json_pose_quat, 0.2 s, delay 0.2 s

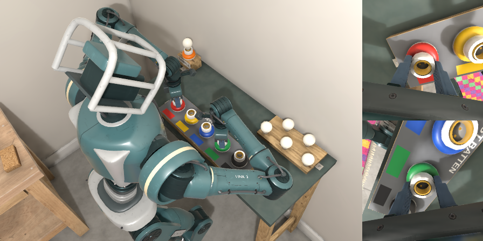R 348 -92 71, 1 0 -100, 72 69 0, 40. L 347 185 70, 0 0 -100, -50 -87 0, 39. Base. Camera -130 -609 1195, 30 50 -81, 76 -64 -11
{"right": {"position": [0.348, -0.092, 0.071], "rotation": [0.004, 0.392, 0.920, 0.000], "gripper": 0.040}, "left": {"position": [0.347, 0.185, 0.070], "rotation": [0.000, -0.966, 0.259, -0.002], "gripper": 0.039}, "base": [0.000, 0.000, 0.000]}

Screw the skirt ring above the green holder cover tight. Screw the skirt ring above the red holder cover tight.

{"right": {"position": [0.347, -0.093, 0.071], "rotation": [0.004, 0.430, 0.903, -0.001], "gripper": 0.052}, "left": {"rotation": [0.000, -0.954, 0.299, -0.002], "gripper": 0.050}}
